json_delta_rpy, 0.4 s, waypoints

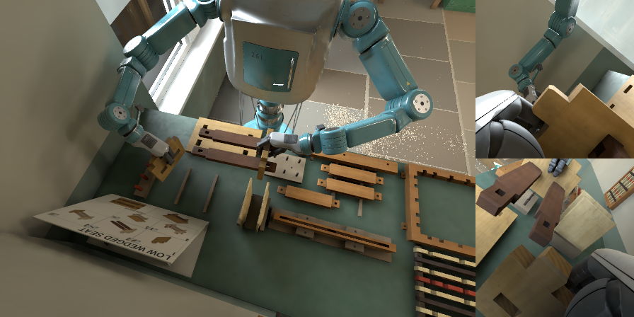R 558 -249 142, 0 0 -100, 17 99 0, 15, tips 15 31 124, 21 61 126, 4 61 126. L 441 89 175, 19 -44 -88, -8 88 -46, 18, tips 15 -29 125, 22 -62 125, 4 -62 125. Base. Camera 798 152 860, -40 -19 -90, -34 94 -5

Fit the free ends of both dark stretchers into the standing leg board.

{"right": {"position": {"x": -6.3, "y": 0.7, "z": 8.3}, "rotation": {"roll": 0.3, "pitch": -0.1, "yaw": 1.2}, "grip": 0.01, "thumb": {"thumb_x": 1.0, "thumb_y": 16.2, "thumb_z": -5.0}, "index": {"index_x": -0.6, "index_y": -10.4, "index_z": -3.4}, "middle": {"middle_x": 0.4, "middle_y": -5.7, "middle_z": -2.8}}, "left": {"position": {"x": -0.5, "y": -0.1, "z": 1.7}, "rotation": {"roll": -0.5, "pitch": -0.1, "yaw": 0.0}, "grip": 0.03, "thumb": {"thumb_x": 2.5, "thumb_y": -18.4, "thumb_z": -5.8}, "index": {"index_x": -1.2, "index_y": 7.2, "index_z": -2.3}, "middle": {"middle_x": 0.3, "middle_y": 8.4, "middle_z": -4.2}}}
